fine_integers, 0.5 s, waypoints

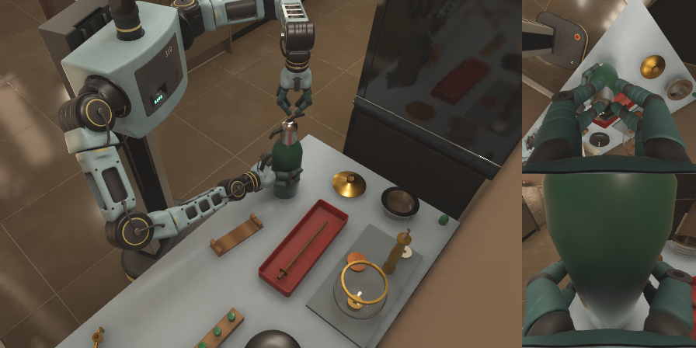R 450 81 116, 46 85 -25, 88 -47 0, 84, tips 19 -49 131, 19 51 131, -19 51 132, -19 -49 132. L 446 130 316, 0 -1 -100, 93 37 0, 10, tips 19 13 131, 19 -13 131, -19 -13 131, -19 10 130. Base. Camera 677 -713 1041, -24 60 -76, 93 36 0
45007,8099,11611,-17841,-10717,-13883,8386,1859,-4914,13088,1857,5093,13144,-1857,5063,13165,-1857,-4929,13180,44626,12971,31601,17634,25960,-72,1036,1894,1322,13123,1857,-1334,13139,-1857,-1313,13093,-1857,1003,12995,0,0,0

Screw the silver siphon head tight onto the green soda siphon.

45040,8019,11592,-17781,-10706,-13901,6888,1852,-1365,12616,1857,-337,12017,-1857,-355,12029,-1857,324,11940,45788,8544,34062,15976,27000,31,4795,1884,3192,13126,1857,-3234,13143,-1857,-3512,13092,-1857,3371,13108,2,2,2
